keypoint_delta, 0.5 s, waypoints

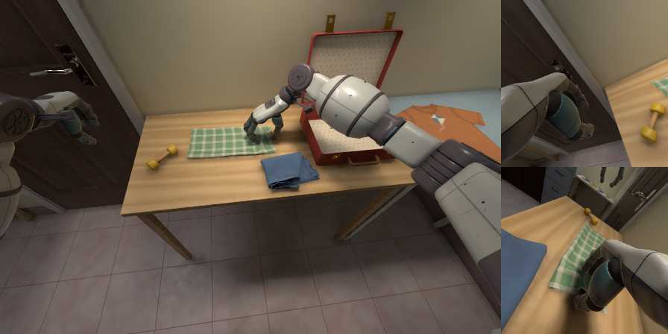R 53 579 569, -1 100 -1, -100 -1 -7, 62, tips 22 16 153, 30 99 154, 6 99 154. L -460 415 431, -6 98 20, 28 21 -94, 41, tips 22 -27 153, 29 -88 155, 6 -88 155. Base. Head -6 54. Camera 600, 0 81 59, 100 0 0

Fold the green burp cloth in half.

R498506500482501499515501501t500505500i500495500m500495500 L500500500501502496499500504t500500500i500499500m500500500 B500500500
